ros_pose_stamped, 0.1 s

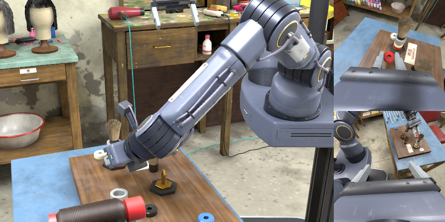R 395 -15 332, -20 75 -63, 97 23 -4, 110. L 543 409 92, 48 -65 -59, -81 -59 -1, 30. Base. Camera 408 1296 587, 1 -92 -39, -100 -1 0
right_pose: {position: {x: 0.3953, y: -0.0154, z: 0.3324}, orientation: {x: -0.566, y: -0.703, z: -0.252, w: 0.349}}
right_gripper: {position: 0.1100}
left_pose: {position: {x: 0.5431, y: 0.4088, z: 0.0921}, orientation: {x: 0.794, y: -0.404, z: 0.407, w: 0.203}}
left_gripper: {position: 0.0304}
base: {forward: 0.0000, left: 0.0000, turn_left: 0.000}

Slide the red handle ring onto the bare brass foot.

right_pose: {position: {x: 0.3959, y: -0.0155, z: 0.3323}, orientation: {x: -0.566, y: -0.703, z: -0.253, w: 0.349}}
left_pose: {position: {x: 0.5076, y: 0.4200, z: 0.0980}, orientation: {x: 0.826, y: -0.333, z: 0.423, w: 0.168}}
left_gripper: {position: 0.0219}
